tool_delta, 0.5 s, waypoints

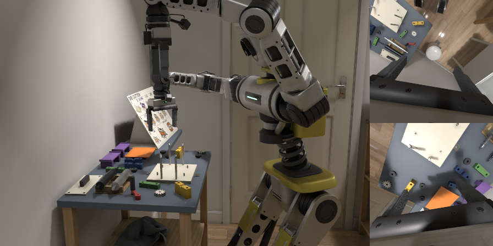R -102 342 1523, 0 100 0, -81 0 -59, 110. L -72 78 1053, 0 100 0, 27 0 -96, 110. Base. Camera 511, -1 21 98, 100 2 0

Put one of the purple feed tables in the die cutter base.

R395629565500500564466 L500500500 B500500500
